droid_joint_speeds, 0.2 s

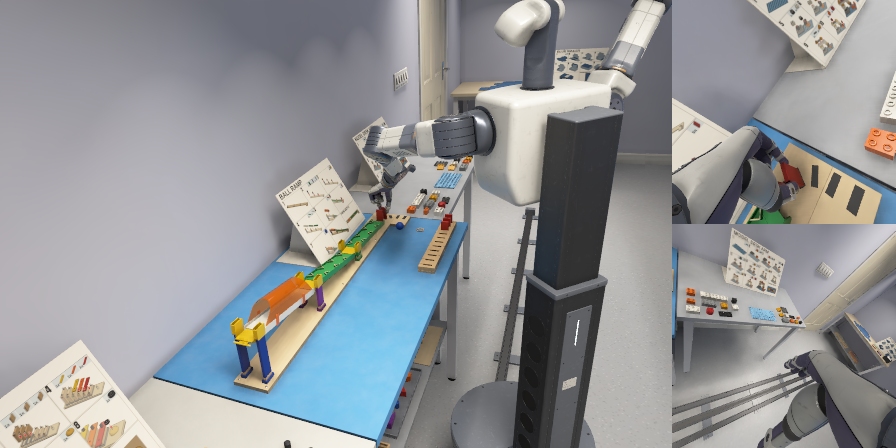R joints -7 146 -40 123 60 9 70, 409 -473 334, 0 0 -100, 100 0 0, 96, tips 15 -12 123, 21 106 124, 4 106 125, -13 107 122, -28 104 102. L joints 77 12 -121 50 -123 42 -94, 722 147 54, 0 -1 -100, -96 -29 0, 14, tips 15 -26 124, 15 -65 126, 7 -45 63, -10 -42 56, -22 -41 51. Torso joints 790. Base. Camera -959 860 842, 87 -26 -42, -33 -94 -9

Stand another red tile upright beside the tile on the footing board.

[0.00, 0.00, 0.00, 0.00, 0.00, 0.00, 0.00, 0.00, 0.000, 0.000, 0.000, 0.000, 0.000, 0.000, 0.000, 0.000, 0.000, 0.000, 0.000, 0.000, 0.000, 0.000, 0.000, 0.00, 0.00, 0.00, 0.00, 0.00, 0.00, 0.00, 1.00, -0.004, 0.039, 0.007, -0.008, -0.029, 0.009, 0.000, 0.000, 0.000, 0.000, 0.000, 0.000, 0.000, 0.000, 0.000, 0.000, 0.000, 0.000, 0.00]
